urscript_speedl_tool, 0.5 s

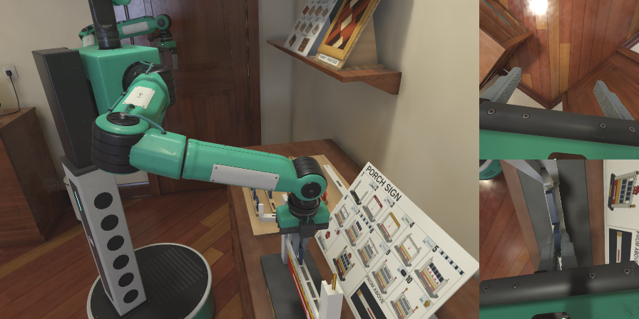R 118 535 592, -1 99 13, 99 0 12, 7. L -377 271 1684, 0 100 0, -67 0 74, 110. Base. Camera 705, -2 44 90, 100 5 0

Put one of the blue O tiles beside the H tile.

speedl(in_tool([-0.001, 0.000, 0.002, 0.00, 0.00, 0.00]), a=5) # right
rq_move(204) # right
speedl(in_tool([0.000, 0.000, 0.000, 0.00, 0.00, 0.00]), a=5) # left
rq_move(0) # left
set_base([0.000, 0.000, 0.000])
